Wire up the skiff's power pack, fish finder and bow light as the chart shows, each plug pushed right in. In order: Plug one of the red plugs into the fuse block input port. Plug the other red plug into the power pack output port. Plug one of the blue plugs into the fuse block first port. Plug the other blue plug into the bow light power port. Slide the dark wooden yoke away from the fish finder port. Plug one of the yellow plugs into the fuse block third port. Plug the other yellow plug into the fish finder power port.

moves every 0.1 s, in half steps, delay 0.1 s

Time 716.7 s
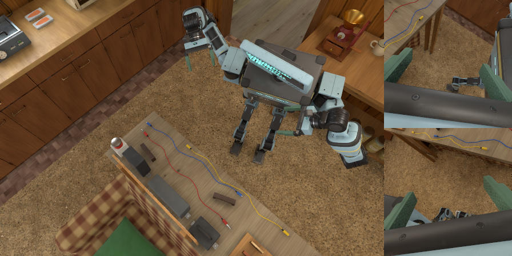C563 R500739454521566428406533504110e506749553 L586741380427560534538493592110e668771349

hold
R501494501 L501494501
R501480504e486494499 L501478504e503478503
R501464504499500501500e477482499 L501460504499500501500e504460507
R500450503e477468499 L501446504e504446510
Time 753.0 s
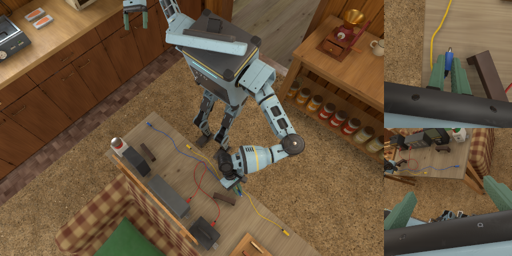C563 R418718502496566425412533533110e446730597 L545817319535581454420500439011e600765360

L458448500500526500500
L448456500500534500500
L442460500500536500500
L438464501500538500500
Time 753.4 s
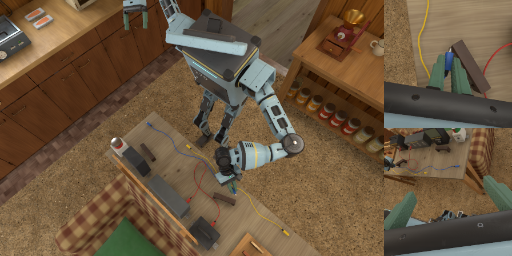C563 R418718502496566425412533533110e446730597 L536806319525581448410500457011e598762359

L436468502500540500500e483488492
L435472504501540502500e479488492
L433478507501538502500e479494492
L432488511500538500500e477500492
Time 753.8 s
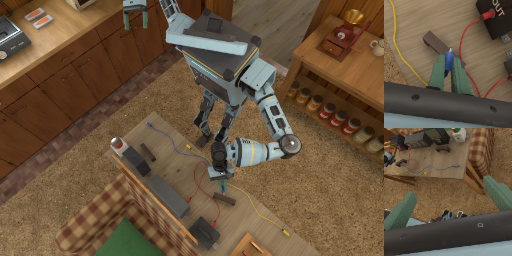C563 R418718502496566425412533534110e446730597 L522800319509582443401500485011e594760357

L431488512498538501500
L431492512500540500500
L429494512500540500500
L429494512501538502500
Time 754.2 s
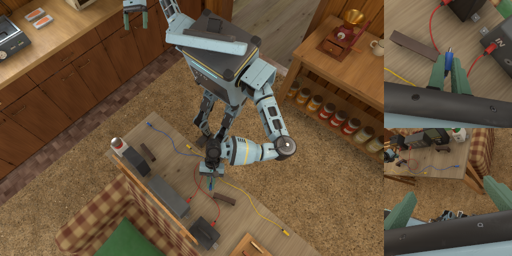C563 R418718502496566425412533534110e446730597 L507797322492581442401500514011e588760356

L431502514501538502500
L435510512501540502500
L439522511500540500500
L441530511500538500500
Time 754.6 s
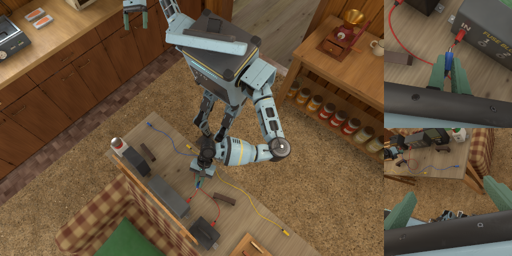C563 R418718502496566425412533534110e446730597 L492798324476581447409500542011e582761355

L443536510500536500500
L446538507501534502500e479510500
L455532503501526502500
L466526497501518502500
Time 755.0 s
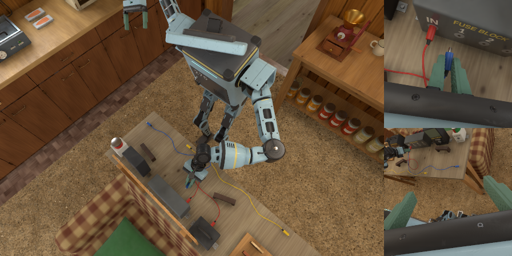C563 R418717502496566425412533534110e446730597 L480806326463581455423500564011e577764354

L480520495500510500500
L488512493
hold
hold
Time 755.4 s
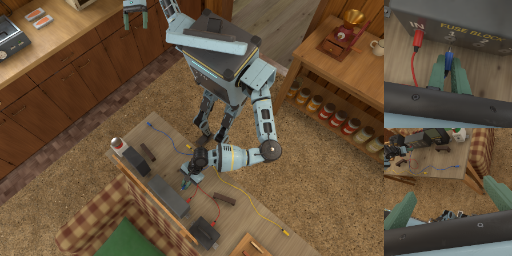C563 R418718502496566425412533533110e446730597 L476810324460581458427500568011e574766354

hold
L499504496
L496510493
L491518490
L487522485
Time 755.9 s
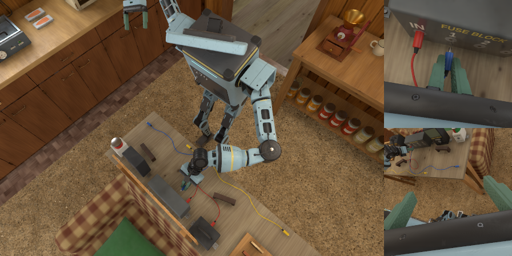C563 R418718502496566425412533533110e446730597 L475811324460581458427500568011e573766354

L485520484
L487514485
L486508487
L486502487
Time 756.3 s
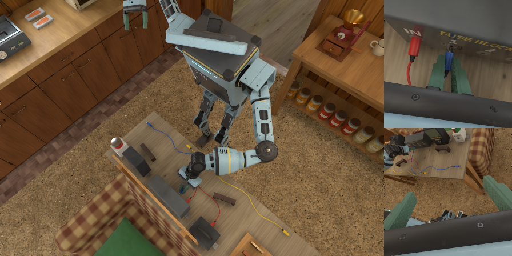C563 R418718502496566425412533533110e446730597 L473815320460581458427500568011e570768355

L485500485
L485500484
L485500484
L485500484
